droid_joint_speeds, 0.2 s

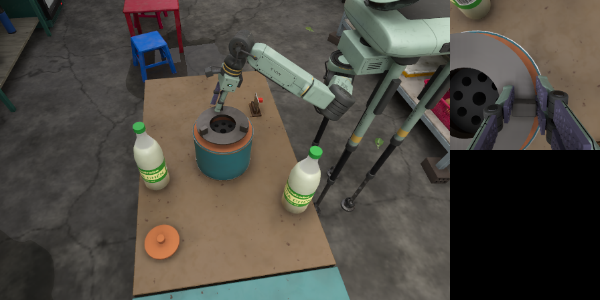R joints -64 110 66 84 79 98 -25, 781 155 230, 32 0 -95, -3 -100 -2, 26. Torso joints 617. Base. Camera 865 914 919, -9 -62 -78, -99 14 1

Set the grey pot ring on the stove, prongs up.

[-0.04, -0.07, 0.02, 0.09, 0.02, -0.07, -0.03, 0.99, 0.000, 0.000, 0.000, 0.00]
